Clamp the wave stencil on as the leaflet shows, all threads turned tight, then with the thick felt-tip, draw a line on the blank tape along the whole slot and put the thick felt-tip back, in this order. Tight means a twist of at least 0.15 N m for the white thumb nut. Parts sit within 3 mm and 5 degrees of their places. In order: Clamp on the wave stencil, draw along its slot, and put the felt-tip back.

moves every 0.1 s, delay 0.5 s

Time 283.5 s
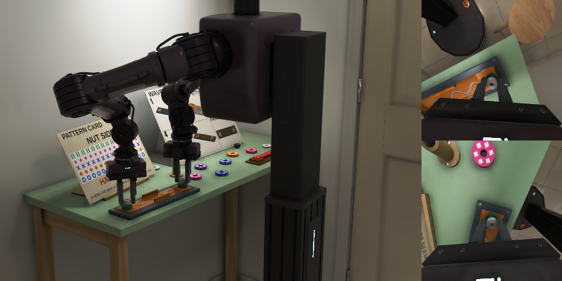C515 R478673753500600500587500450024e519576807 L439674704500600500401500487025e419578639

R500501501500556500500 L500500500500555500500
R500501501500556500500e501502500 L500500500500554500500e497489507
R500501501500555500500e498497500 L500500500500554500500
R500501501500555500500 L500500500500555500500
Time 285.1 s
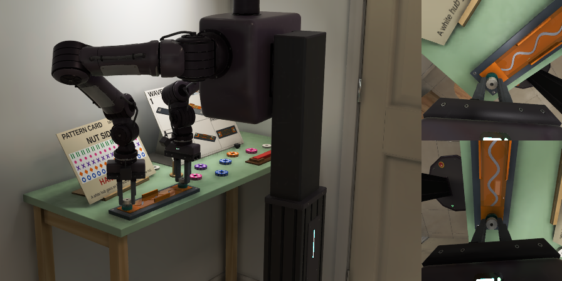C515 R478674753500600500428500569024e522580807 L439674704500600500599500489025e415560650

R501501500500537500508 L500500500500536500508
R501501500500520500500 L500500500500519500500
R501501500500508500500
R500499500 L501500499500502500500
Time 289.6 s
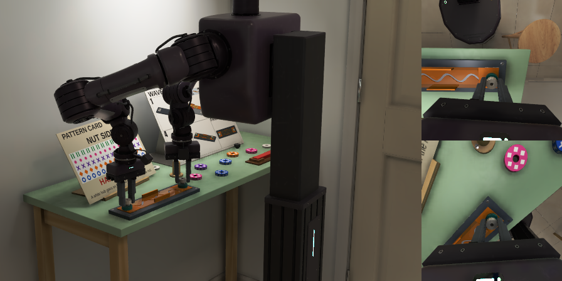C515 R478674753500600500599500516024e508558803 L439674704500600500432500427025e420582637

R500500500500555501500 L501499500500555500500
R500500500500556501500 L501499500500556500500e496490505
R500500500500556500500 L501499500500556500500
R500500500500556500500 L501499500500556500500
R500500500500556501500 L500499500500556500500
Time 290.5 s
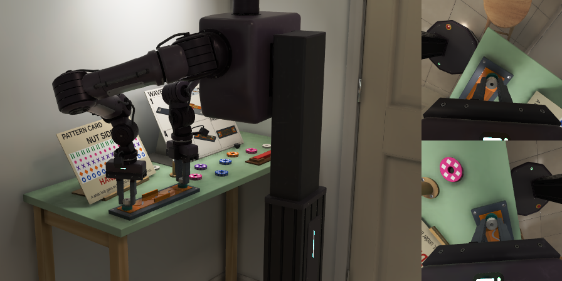C515 R478674753500600500548500412024e514568806 L439674704500600500408500540025e418576640

R500500500500556500500 L500499500500556500500
R500500501500556500500 L499499500500556501500
R500500501500556500500 L499499500500555501500e498487510
R500500501500556500500 L499499500500556500500
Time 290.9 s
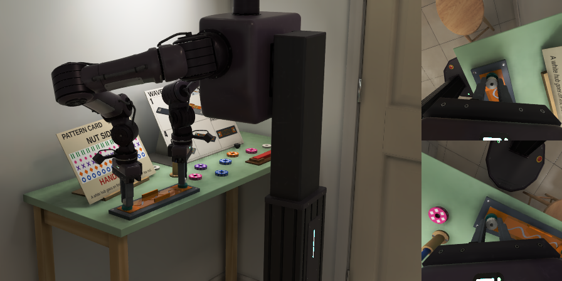C515 R478674753500600500464500407024e517573807 L439674704500600500471500596025e417571642

R500500501500556500500e503508498 L499499500500556500500
R500500501500556499500e498500499 L499499500500556501500
R500500501500556499500e498498500 L499499501500556500500
R500500501500556500500 L500499501500556500500
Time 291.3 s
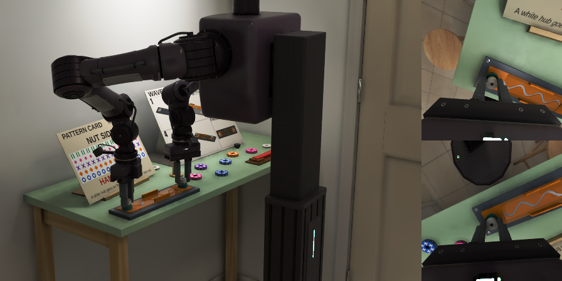C515 R478674753500600500406500467024e521578807 L439674704500600500554500584025e416566645

R500500501500555500500e498499499 L500499501500555500500e500496504
R501500501500556500500 L500499501500556500500e500504498
R501500501500553500510e499500499 L500499501500553500510
R501500500500537500508 L500499500500537500508
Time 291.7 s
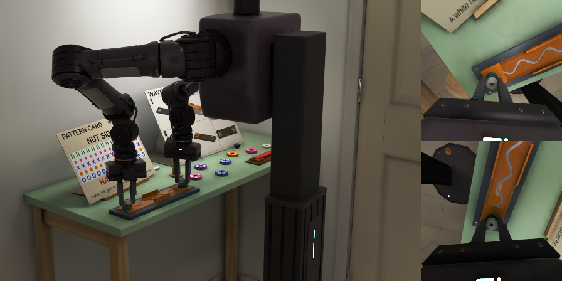C515 R478674753500600500414500550024e522580807 L439674704500600500599500513025e415561649

R501500500500519500500 L500499500500519500500
R501500500500507500500 L500499500500507500500
hold
hold
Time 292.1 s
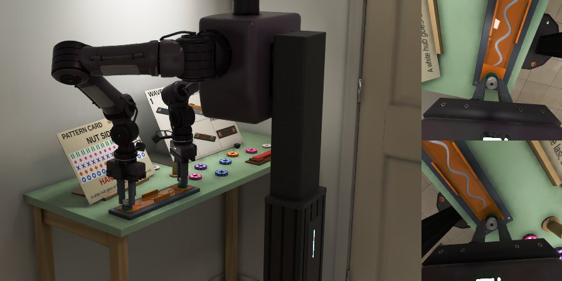C515 R478674753500600500480500598024e522580807 L439674704500600500576500435025e415559650

hold
hold
hold
L501500500
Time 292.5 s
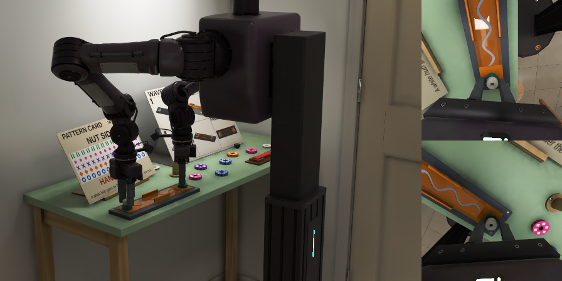C515 R478674753499600500498500600032e522581807 L438674704500600500563500422033e415558651

hold
hold
R501499499
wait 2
R500499499500476500500 L501499499500476500500
R500500499500452500500e492490500 L501499499500452500500
R501500499500445500500 L501500499500445500500
R501499499500445500500 L501500500500445501500
R501499499500445500500 L501499500500445501500
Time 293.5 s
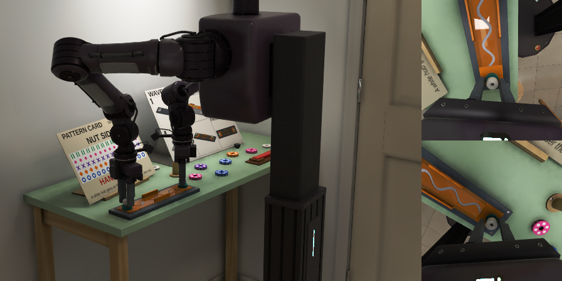C515 R478674753500600500497500600032e522581807 L439674704500600500563500423033e415558651

R501499500500444500500e491487499 L501499500501444500500
R501499500500444500500 L501500500501444500500
R500499500500444501500 L501500499500444500500
R501499499500444501500e492487498 L501500499500444500500
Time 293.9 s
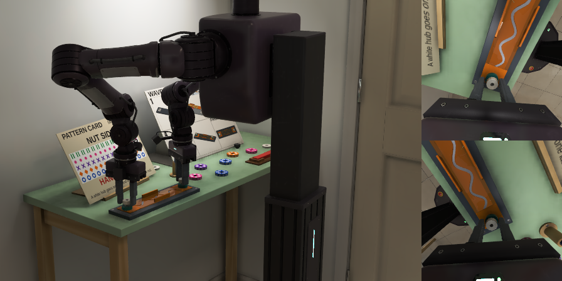C515 R478674753500600500435500576032e520577807 L439674704500600500598500480033e416564647

R501499499500444500500 L501499500500444500500
R500500500500444500500 L501499500500444500500
R501500500500445501500 L501500499500444501500e502508499
R501499500500444501500e491486496 L501500499500444500500
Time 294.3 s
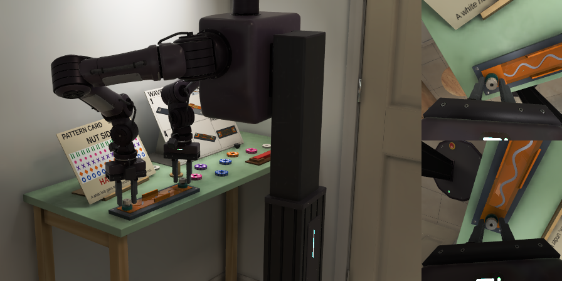C515 R478674753500600500400500499032e516572807 L439674704500600500579500562033e417570643

R501499500500444500500 L501499500500445500500
R501499499500444500500 L501499500500445500500
R501500499500444500500 L501500500500444500500
R501499500500445500500e495493497 L501500499500444500500
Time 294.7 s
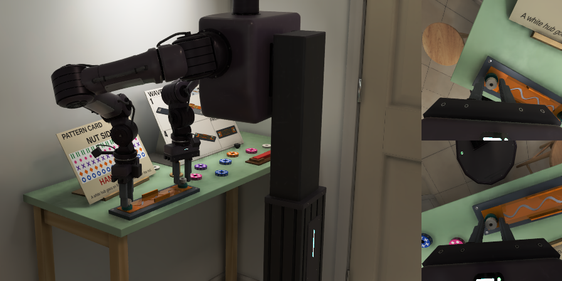C515 R478674753500600500436500423032e513566806 L439674704500600500504500600033e418574640

R501499500500445500500e498496500 L501499500500444500500
R501500500500444500500e500500500 L501499500500444500500e500501502
R501500500500444500500e501503501 L502500500500444500500e498496504
R501499500500444500500e500501500 L501499500500445500500
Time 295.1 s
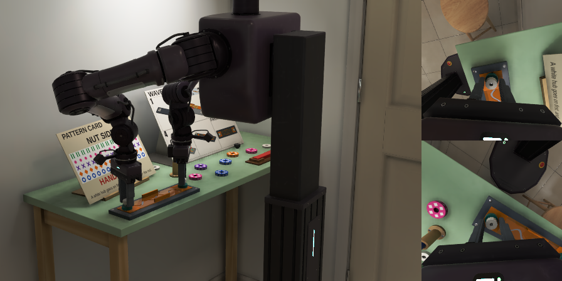C515 R478674753500600500517500401032e509560804 L439674704500600500427500568033e419579638

R501499500500447501494 L501499500500448500494
R501499499500464501500 L501499499500463500500
R501500499500481500500 L501499499500481500500
R501500500500492500500 L501500499500492500500
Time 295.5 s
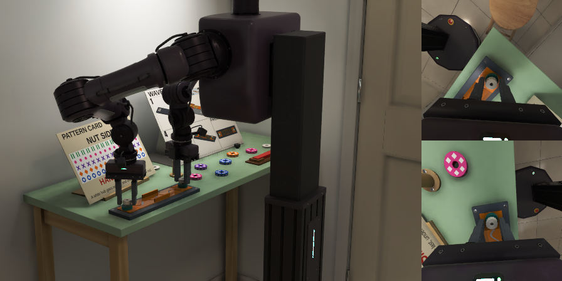C515 R478674753500600500586500449032e508560803 L438674704500600500401500488033e420580638

R501499500500498500494
R501499500500500500494 L501499501500500500494
R500499500
hold
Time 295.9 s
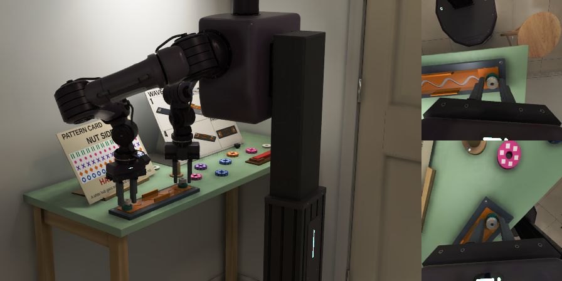C515 R478674753499600500599501512032e507557803 L439674704500600500429500430033e420582637

R500499500500501500494
L501499500500500500494
hold
hold
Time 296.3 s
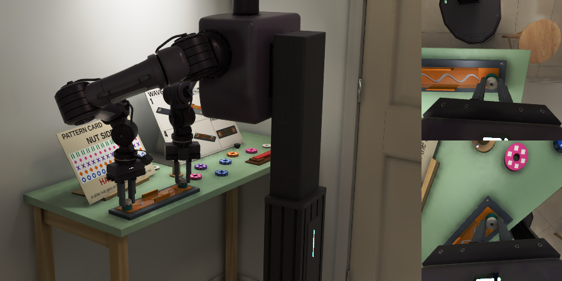C515 R478674753500600500599500516024e507557803 L439674704500600500432500427025e421583637

R500499500500524500500 L501499500500524500500
R500499500500548500500 L501499500500548500500
R500499500500555500500 L501499500500556500500e496490506
R500499500500556500500 L501499500500556500500
R500499500500556500500e508512504 L501499500500556500500
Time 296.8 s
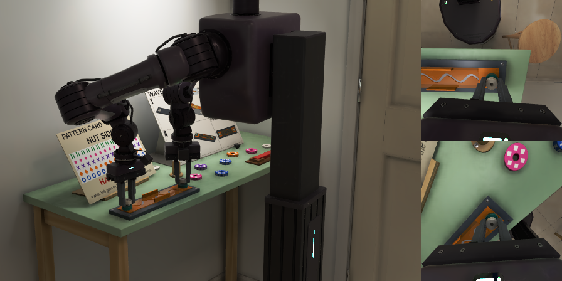C515 R478674753500600500599500516024e507557803 L439674704500600500432500427025e421583637

R501499500500556500500 L500499500500556500500
R501499500500556500500 L500499500500556500500
R501499500500556500500 L500499500500555500500e496489506
R501499499500556500500 L500499500500555500500
